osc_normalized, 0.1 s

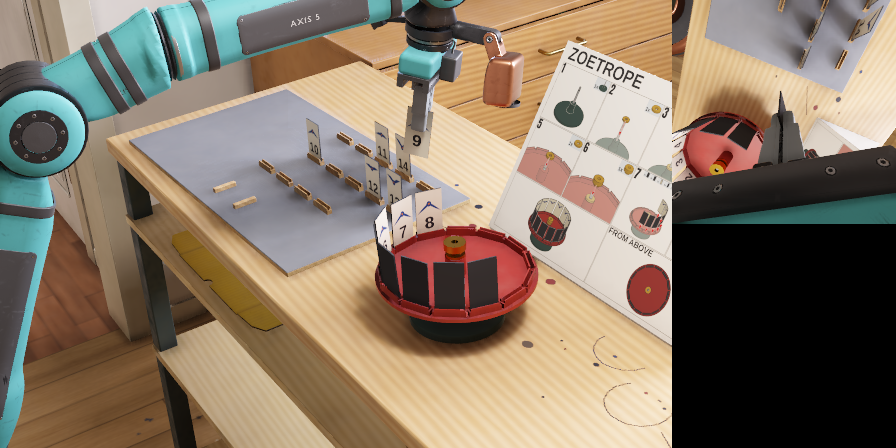R 797 -27 202, -10 11 -99, 72 69 0, 1. Camera 177 -1332 888, 30 81 -51, 92 -39 -8

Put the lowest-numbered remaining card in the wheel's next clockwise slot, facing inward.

[0.016, -0.144, 0.020, 0.007, 0.016, 0.081, 0.99]
